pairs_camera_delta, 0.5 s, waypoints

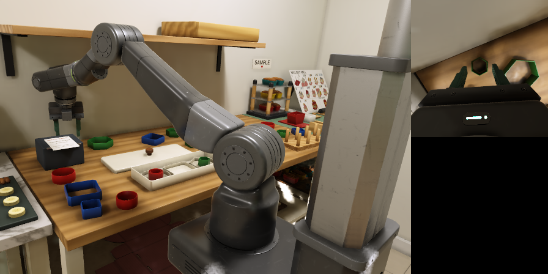R -513 -14 1135, -16 85 50, 90 -8 42, 58. Base. Camera 1270, 6 -95 -30

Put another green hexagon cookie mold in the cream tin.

position x=-2 y=+15 z=+6 rotation rx=+5.2 ry=+5.4 rz=+4.2 | base forward=+0 left=+0 turn_left=+0.0
